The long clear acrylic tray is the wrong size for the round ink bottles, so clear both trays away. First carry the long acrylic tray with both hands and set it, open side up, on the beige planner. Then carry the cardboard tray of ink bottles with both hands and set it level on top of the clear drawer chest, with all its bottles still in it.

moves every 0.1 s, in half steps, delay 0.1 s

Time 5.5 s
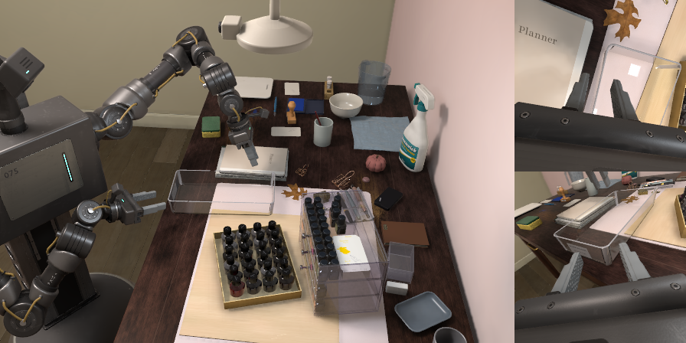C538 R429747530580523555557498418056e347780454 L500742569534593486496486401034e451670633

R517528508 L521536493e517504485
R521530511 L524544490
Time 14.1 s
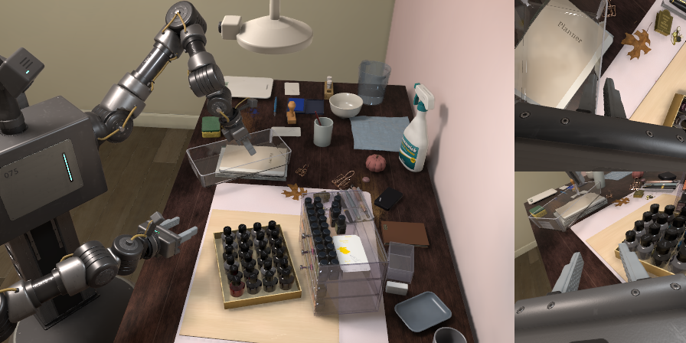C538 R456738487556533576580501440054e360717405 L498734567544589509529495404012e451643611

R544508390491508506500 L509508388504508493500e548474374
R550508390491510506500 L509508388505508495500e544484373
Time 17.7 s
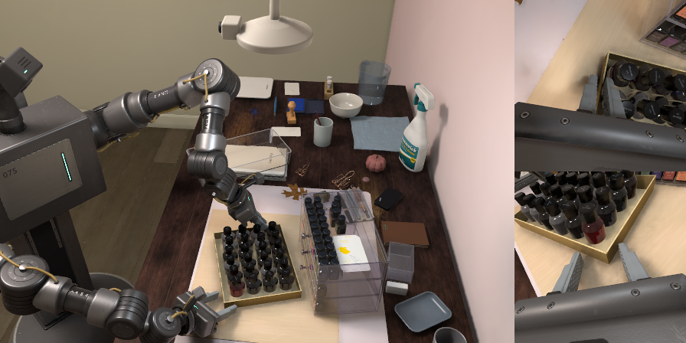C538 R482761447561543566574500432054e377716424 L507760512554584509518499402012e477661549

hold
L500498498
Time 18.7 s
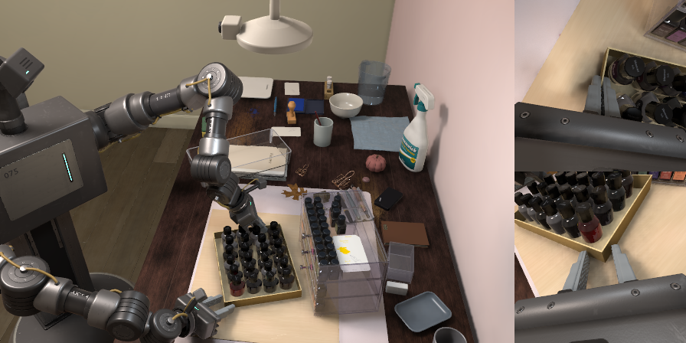C538 R482761446561544566573500432035e377715423 L507762512552585510518500402002e477662549

L498500490
R501506504 L494500483
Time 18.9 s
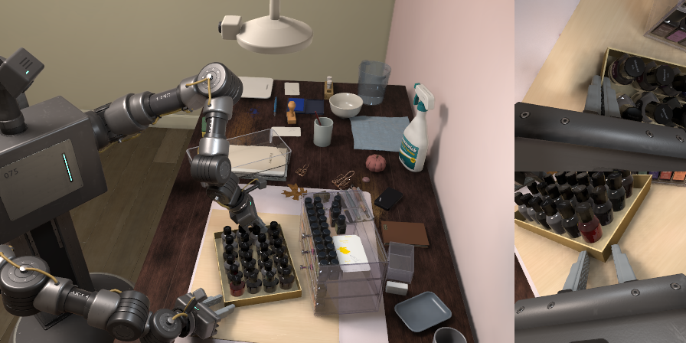C538 R482761446561544566573500432035e377715423 L507762512552585510518500402002e477662549

L491500473e501510481
R501506506 L488500468e504514483
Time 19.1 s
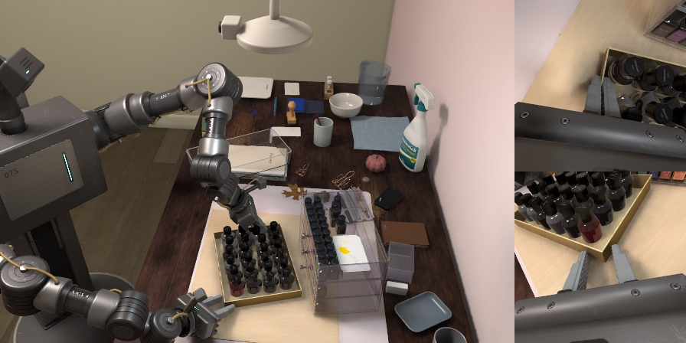C538 R482761446562544565573500432035e376715423 L507762511552585510518500402002e477662548

hold
L493500481498502500500
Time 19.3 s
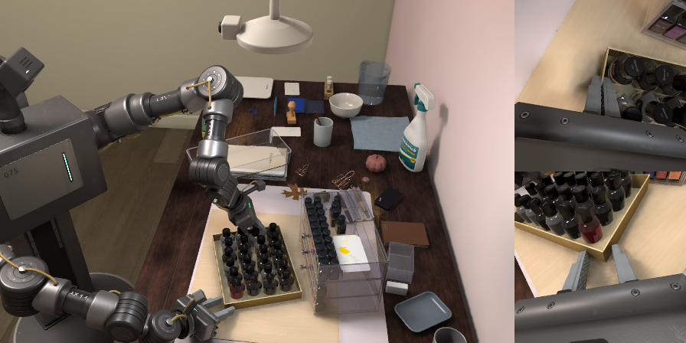C538 R482761445562544565572500431036e376715422 L506762510552585511519501402002e478664547

hold
hold
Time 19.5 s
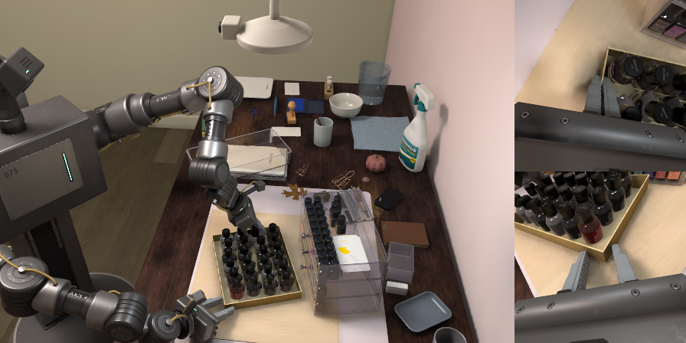C538 R482761445562544565572500431036e376715422 L506762509552585511519501402002e477664547

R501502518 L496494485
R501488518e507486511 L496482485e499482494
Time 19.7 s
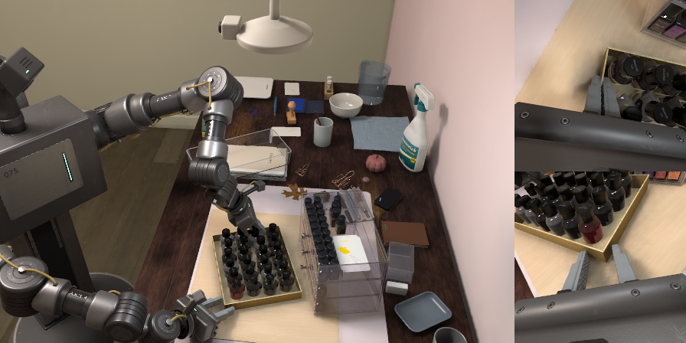C538 R482761445562544565572500431036e376715422 L506762509552585511519501402002e477664547

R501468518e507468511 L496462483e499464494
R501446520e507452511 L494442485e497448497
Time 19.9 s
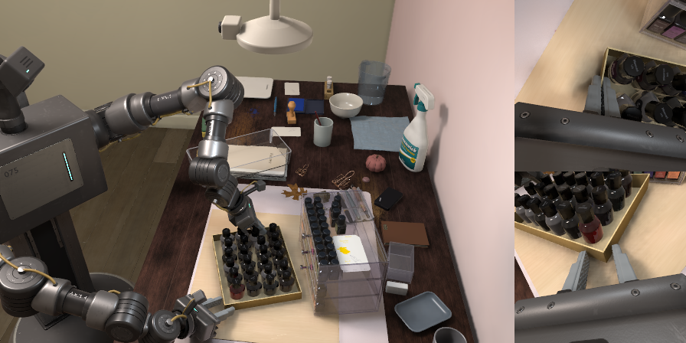C538 R482760444562545565572501431036e376713422 L507760509551585511518502402004e477661547

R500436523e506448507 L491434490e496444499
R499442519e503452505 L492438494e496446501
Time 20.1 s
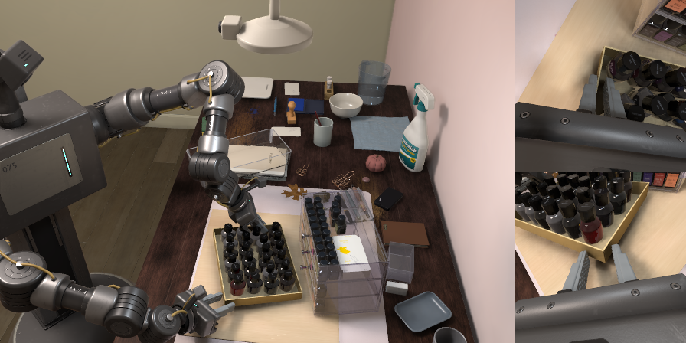C538 R482754446561544565572501431035e376707423 L506754508552585510518501402018e477656546

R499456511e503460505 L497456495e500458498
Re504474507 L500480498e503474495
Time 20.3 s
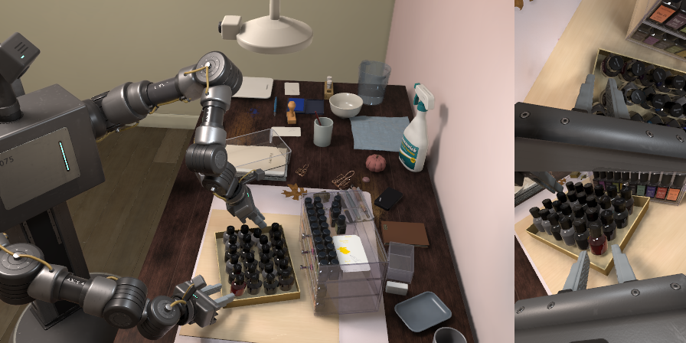C538 R482749447561544566573500432034e377703423 L505748507552585509518500402009e477651546

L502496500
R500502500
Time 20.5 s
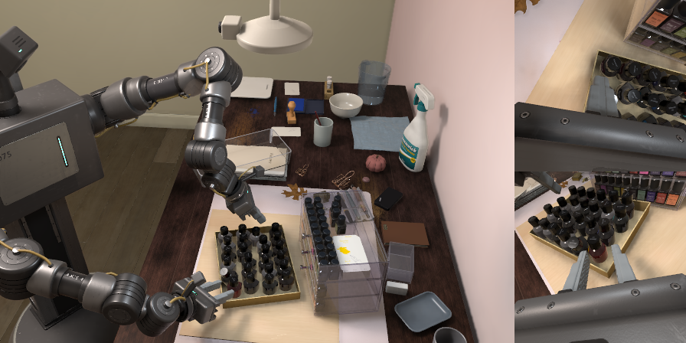C538 R482749447561544566574500432034e377702424 L506748507552585509518500402000e477650546

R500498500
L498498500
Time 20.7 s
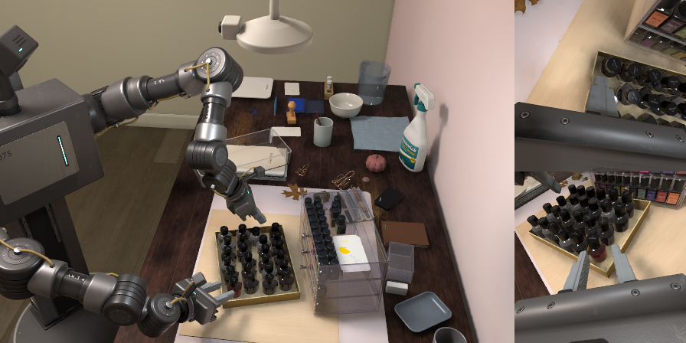C538 R482749447561544566574500432034e377702424 L506748507552585509518500402000e477650546

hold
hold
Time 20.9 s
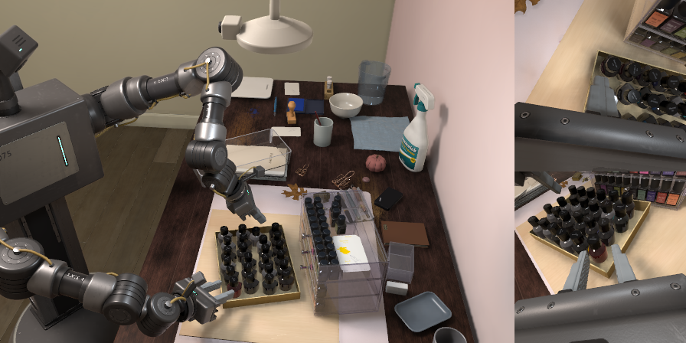C538 R482748447561544566574500432034e377702424 L506748507552585509518500402000e477650546

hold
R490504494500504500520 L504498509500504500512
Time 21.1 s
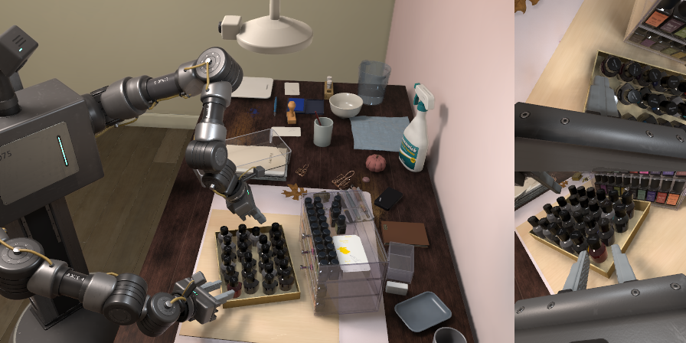C538 R482748447561544566573500432034e377702424 L506748507552585509518500402000e477650546

R481508490500506500500 L507498519500506500500
R478518487500506500500 L510506524
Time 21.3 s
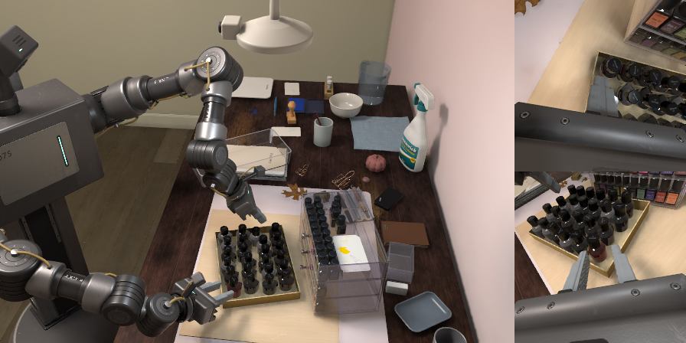C538 R481749446562544565572500431040e374703420 L506748509552585508516500401006e478650548

R485528489 L511516520500502500500
R492538492 L511528512
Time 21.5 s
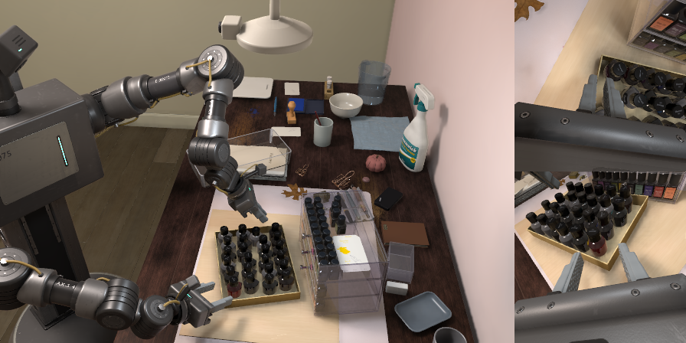C538 R479752445563544564571500430054e372704418 L507749511552585508515500401012e479651551

R497542497 L507534504
R500540502 L502536501
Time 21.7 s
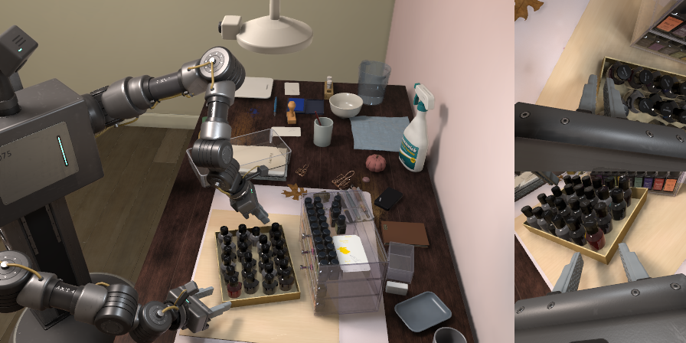C538 R479757444563544564571500430054e372707419 L508753512552585508515500401012e479653550

R503534505 L498534499
R506524509 L498534500
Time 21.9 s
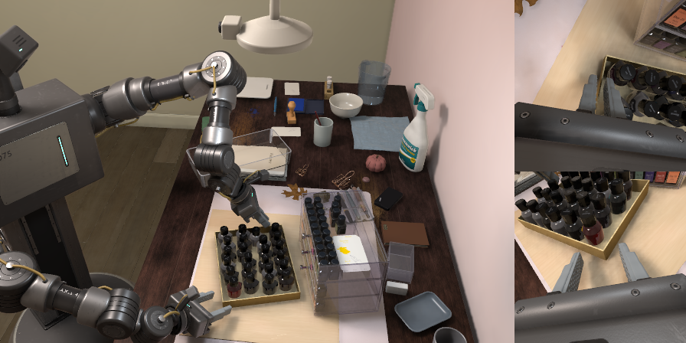C538 R479759445563544564571500430054e373709421 L508756512552585508515500401012e480655549

R511514510 L500530500
R511506512 L500524500
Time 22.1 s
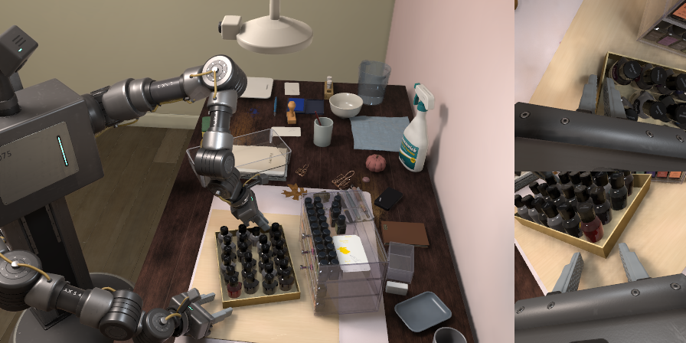C538 R480761446563544564571500430054e375710423 L508760512552585508515500401012e480657548

R511504510 L500516498
R506502509 L499510496
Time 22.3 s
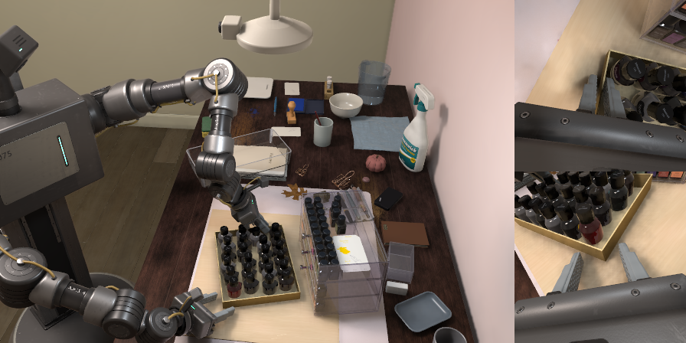C538 R481761447563544564571500430054e376710425 L508761511552585508515500401012e481658547

hold
hold
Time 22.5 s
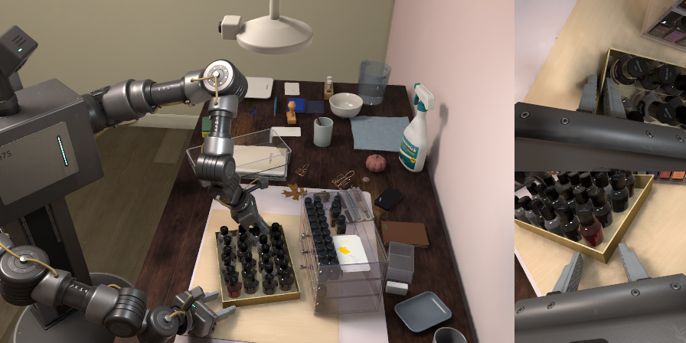C538 R481761447563544564571500430054e376710426 L508762511552585508515500401012e481659547

R500500498500500500500
R498500499500500500480 L500498500500500500488
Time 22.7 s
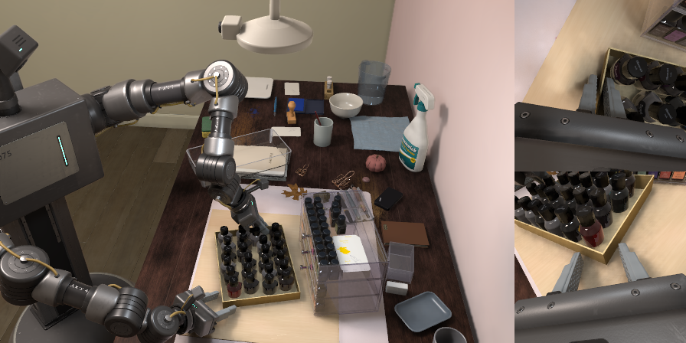C538 R481761447563544564571500430054e376710426 L508762511552585508515500401012e481659547

hold
hold
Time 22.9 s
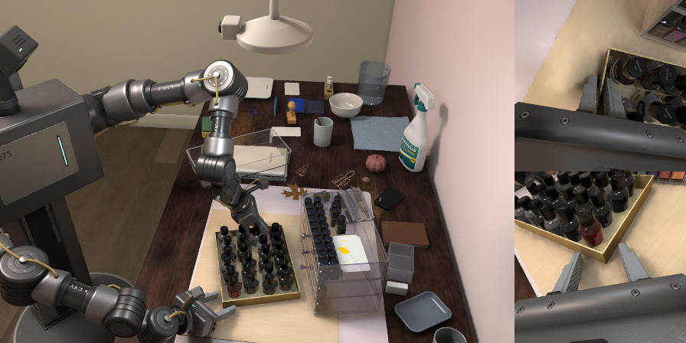C538 R481761447563544564571500430045e376710425 L508761511552585508515500401002e481659547

hold
hold
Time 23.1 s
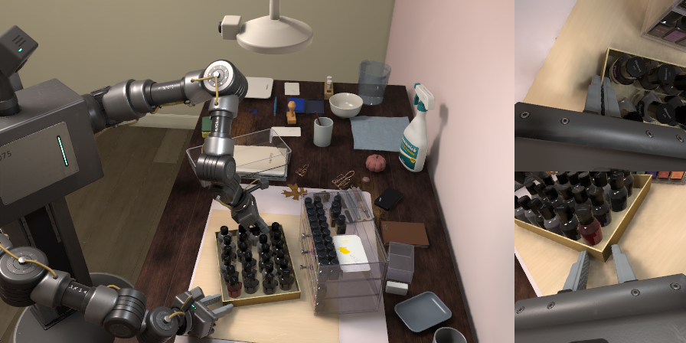C538 R481761447563544564571500430035e376710425 L508761511552585508515500401002e481659547

hold
hold
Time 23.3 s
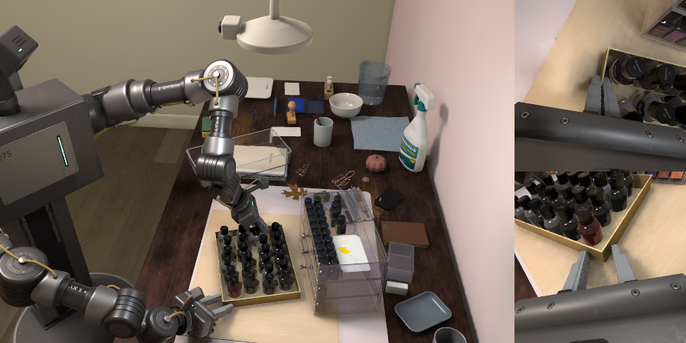C538 R481761447563544564571500430035e376710425 L508761511552585508515500401002e481659547

hold
R501502504 L496500491
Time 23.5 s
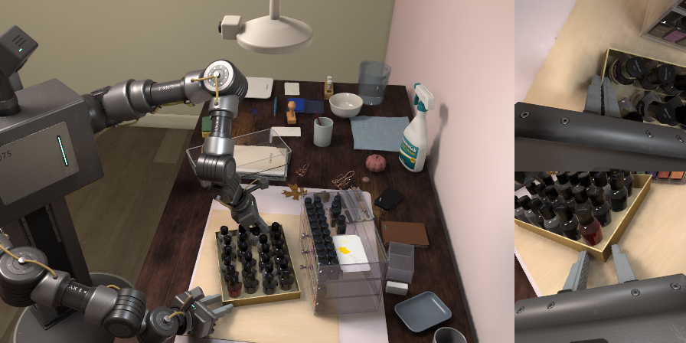C538 R481761447563544564571500430035e376710425 L508761511552585508515500401002e481659547

R501504504 L492500484
L489500474e496506478
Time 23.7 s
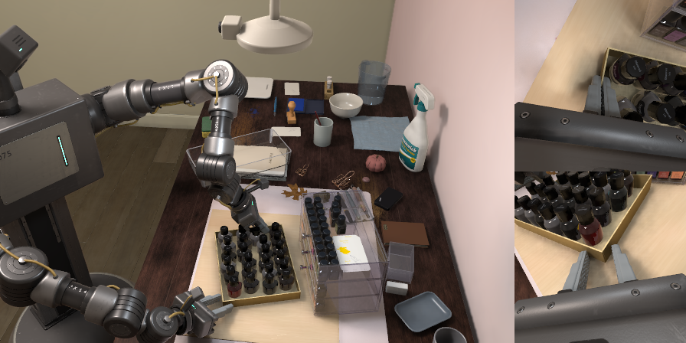C538 R481761447563544564571500429035e376710425 L508761511552585508515500401002e481659546

L488498470
R501498512 L491492473
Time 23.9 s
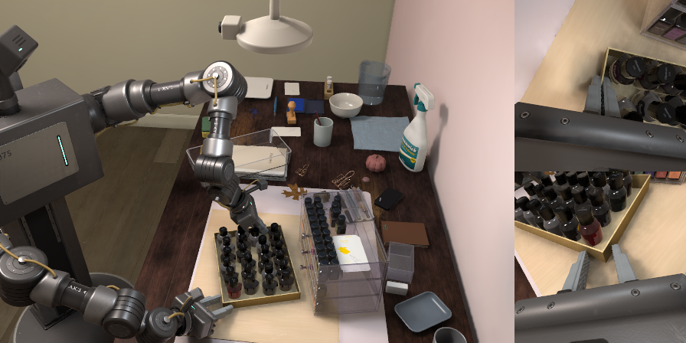C538 R481761445564544563570500429036e375710425 L507761510552585509516501401002e481660545

R503490518 L495484479
R503478520 L496474485
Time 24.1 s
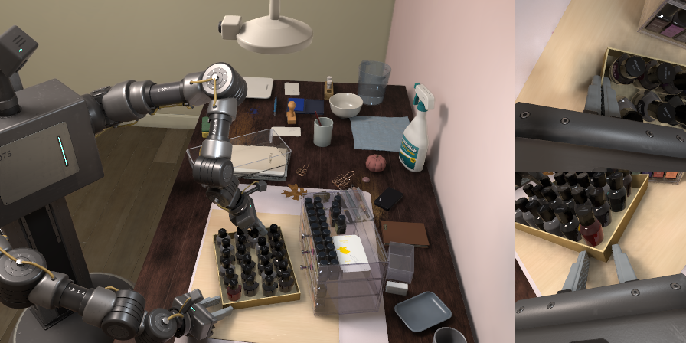C538 R481761445564544563570500428036e375710423 L507761509552585509516501401002e480659544

R503468520 L494466485
R501462520 L494464485
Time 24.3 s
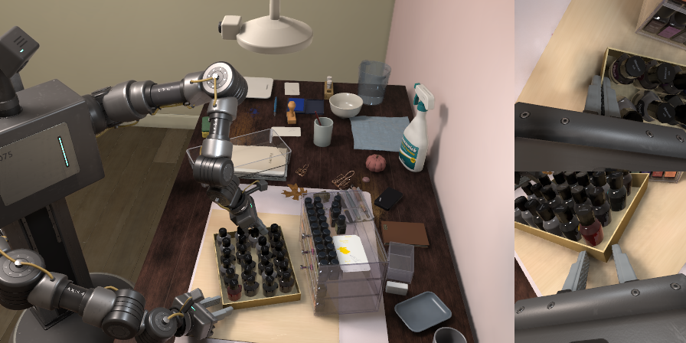C538 R481759445564545562570501428036e374708422 L507759509551585510516502401002e480658545

R499468521 L493468487
R501478520 L495476487
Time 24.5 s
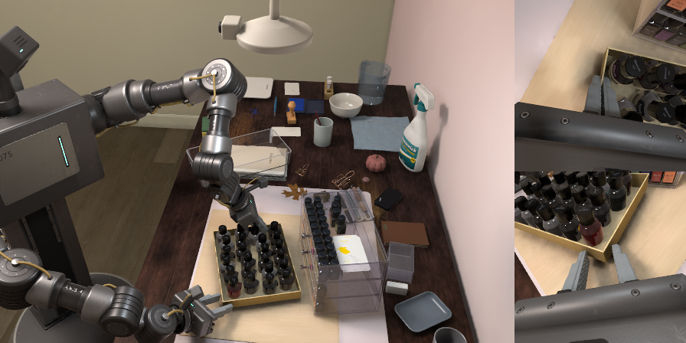C538 R481757445564545562570501428036e374707421 L507756509552585510516502401002e479656545

hold
hold
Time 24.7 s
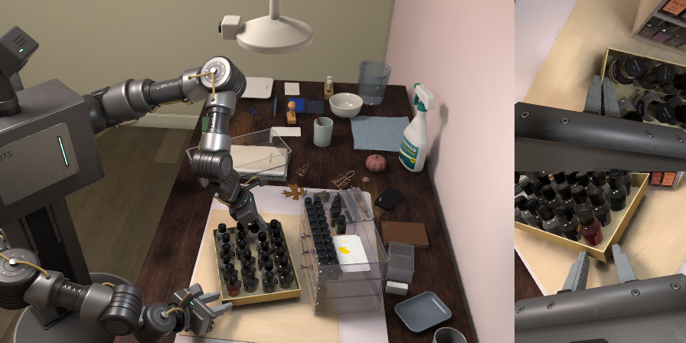C538 R481757445564545562570501428036e374707421 L507756509551585510516502401002e479655545

R502488522
R502488522
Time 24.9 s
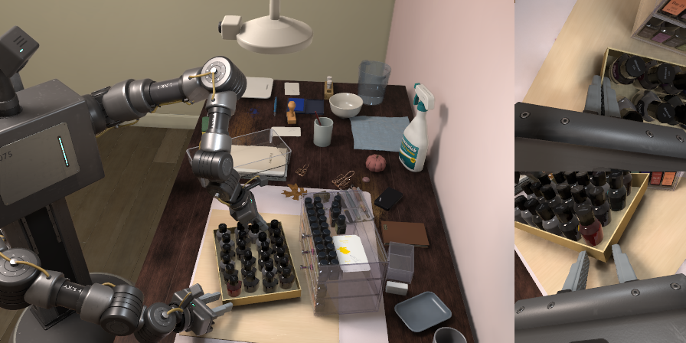C538 R481757445564545562570501428036e374707421 L507756509551585510516502401002e479655545

R501484520 L493484487
R501476520 L493476487
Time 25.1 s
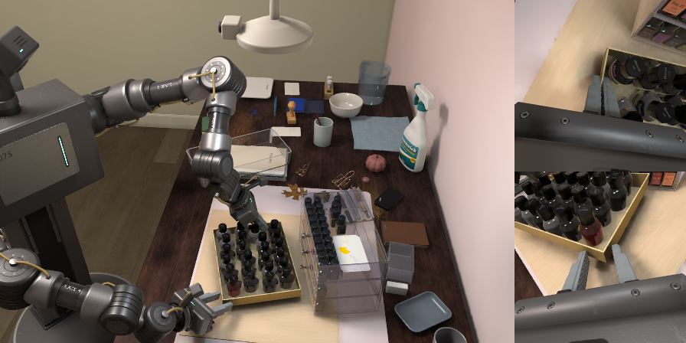C538 R481757445564545562570501428036e374706421 L507756509551585510516502401002e479655545

R501462520 L494464485
R501448520503494495500 L494450485
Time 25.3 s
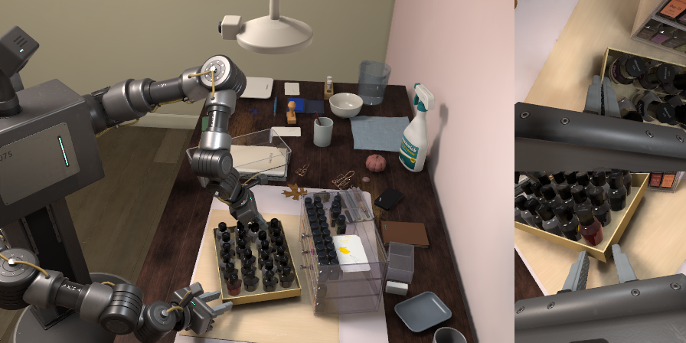C538 R481753445564545562570501428036e373705420 L507753508551585510516502401002e479654546

R501434518504494493500 L492436484
R501424518 L492426484
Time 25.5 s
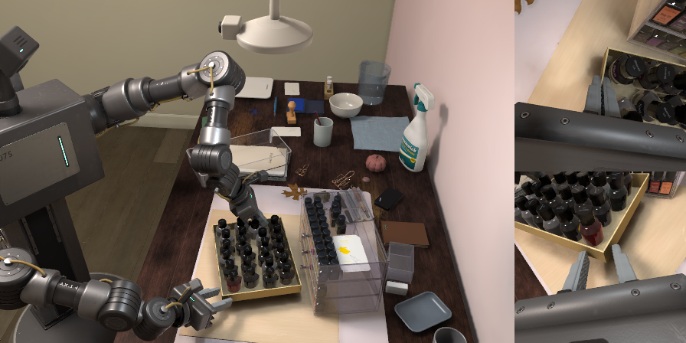C538 R481750445564545563570501428036e373703418 L507749508551585510516502401002e478651547

R501418518506496492500 L492420484e483458515
R499418519506494492500 L492420484
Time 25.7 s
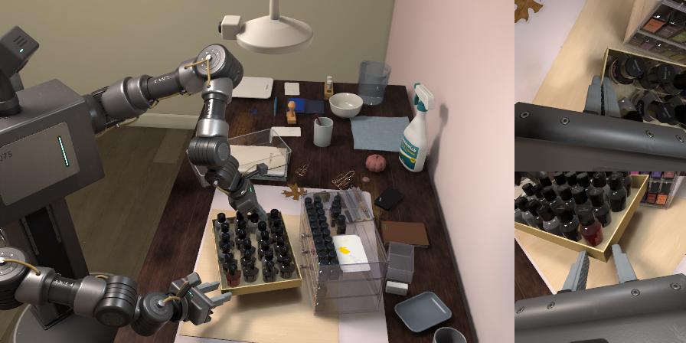C538 R481743444565543563570501428036e371699416 L507742508551585510516502401002e476647549

R501418518508494490500 L492420485
R501416518508494490500 L494420485
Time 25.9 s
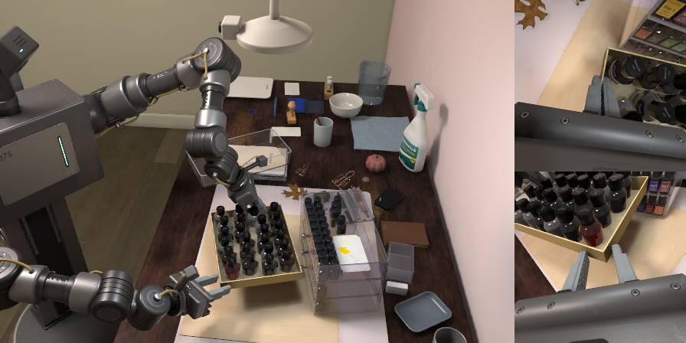C538 R481736444565541564570501428036e370697414 L507736508551585510516501401002e475643551

R501416518508496490500 L492420484
R499416519508496490500 L492420484
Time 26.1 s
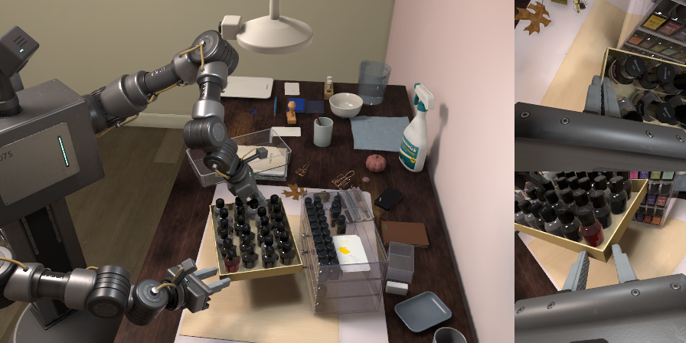C538 R481729444566538564569501428036e369694412 L507729507551585509516501401002e473639552

R501414518508494490500 L492420485
R501416520508494490500 L494420485
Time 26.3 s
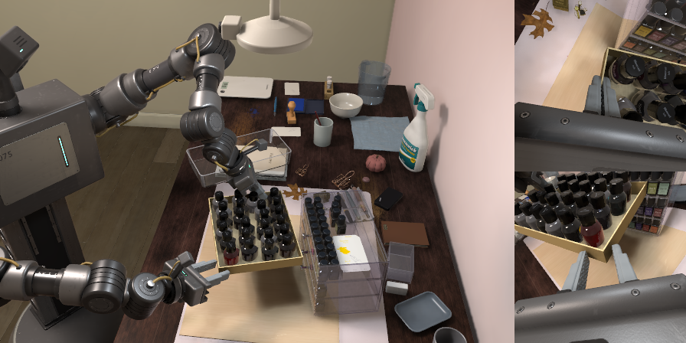C538 R480722443567536565569501428036e368692410 L507722507551585509516501401002e470635554

R505420521508496490500 L505424486497506497500e481472513
R513430526506502490500 L521434486497510497500e488482518
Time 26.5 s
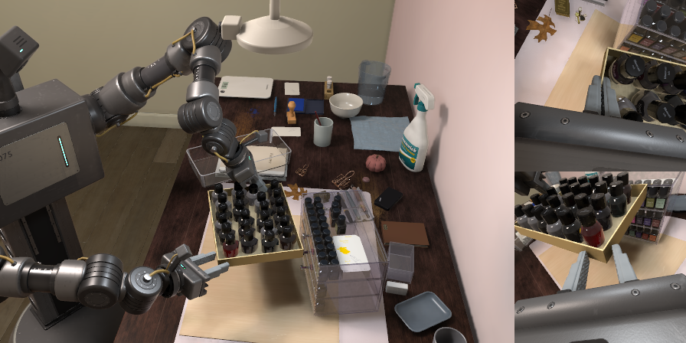C538 R481715443568533566569501428036e367689410 L507716507551585509515501401002e469632556

R522444529504506493500 L540448486498514499500e496494517
R532462535504510493500 L554466486500516498500e504502515
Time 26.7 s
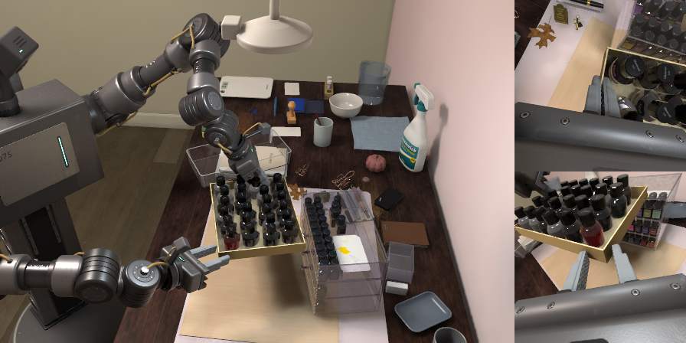C538 R482711444571531563566501425036e367688410 L511711506551585507511501401002e468632558

R535476539504512493500 L561480487499518496500
R537486540502512493500 L562488484497520497500
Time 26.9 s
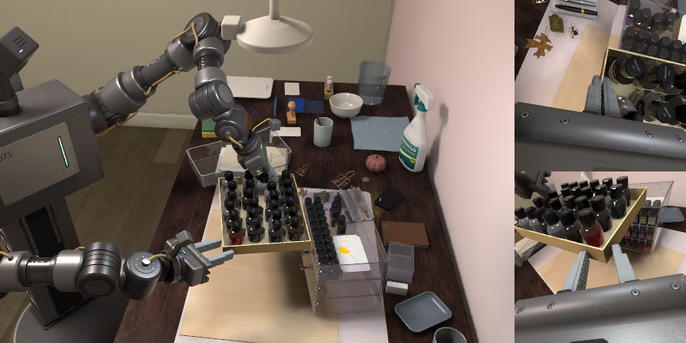C538 R487709446576529558561501420036e368689411 L519710506551586503504501400002e470633560

R537486540501512496500e526514530 L562488484497520497500
R537488540501512496500e529512532 L562488482499520496500
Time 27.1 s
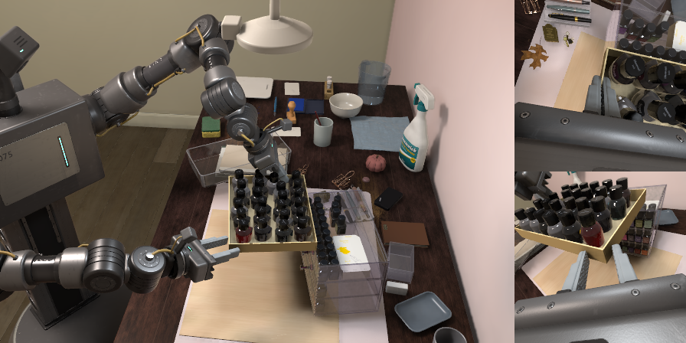C538 R489709447578529555557501418036e370690412 L525710506551586501500501400002e471635561

R538488542501512496500 L560488483499520496500
R537488540501512496500 L561488480497522497500
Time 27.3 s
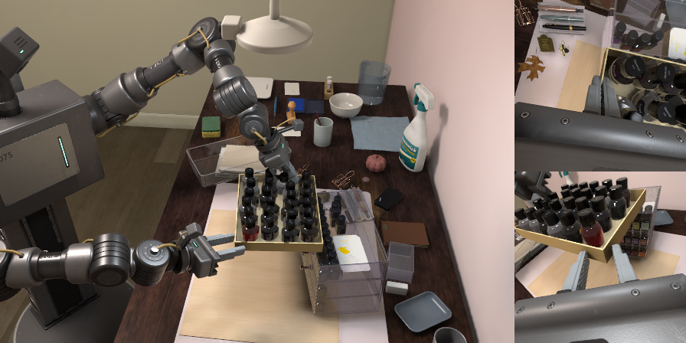C538 R493709449582529550552501415036e371691415 L532710506551586498494501400002e472637562

R538488542501512496500 L559488481497522497500
R540488543501514496500 L559488481497522497500
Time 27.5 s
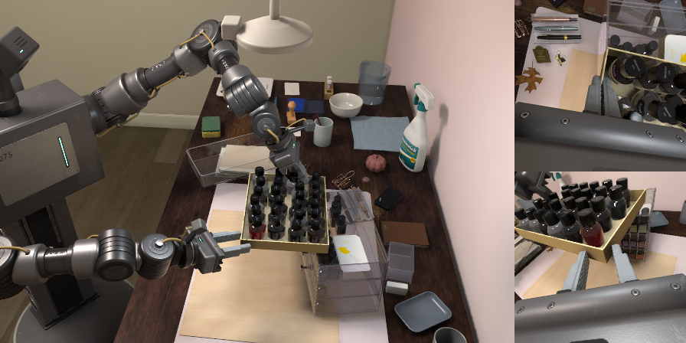C538 R496710451584529545547501412036e373692417 L538711505551586494488501401002e473639561

R542488543501514496500 L559486481497520497500
R541488541501512496500 L559488479497522497500
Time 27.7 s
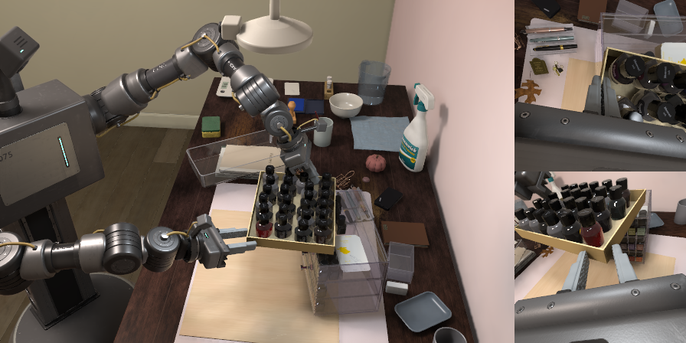C538 R500710453587529539541501409037e376692420 L545711505550586491482501402002e474641560

R542488543501512496500 L558486477499522494500
R542488543501514496500 L556486477499522494500
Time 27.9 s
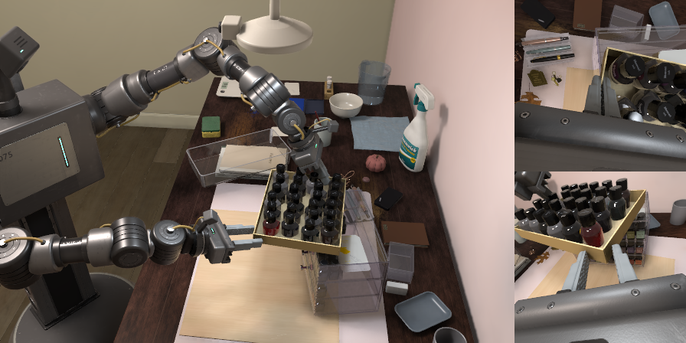C538 R505710456590529533534500406036e378692424 L554711504550586488475501403002e475643558

R542486543501514496500 L556486477497522497500
R544486544501514496500 L556486475497522497500
